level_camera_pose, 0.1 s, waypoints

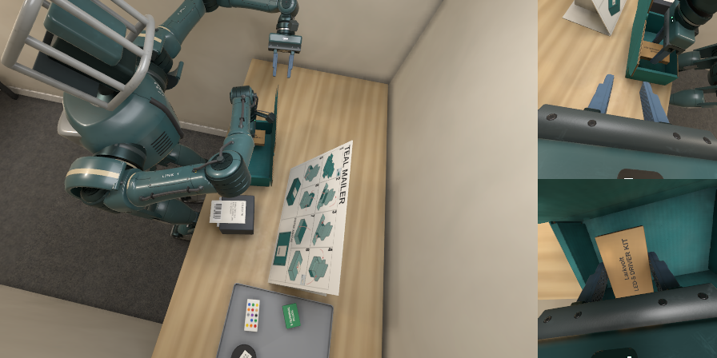R -27 793 521, 13 99 -1, -5 0 -100, 59. L 75 660 700, -6 66 -75, -100 -1 7, 40. Base. Camera 1655, 4 92 40, 100 -4 0
R493698380513599499495500400059 L519665425494566425400499507040 B500500500

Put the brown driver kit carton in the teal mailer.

R493706380513599499495500400057 B501500500
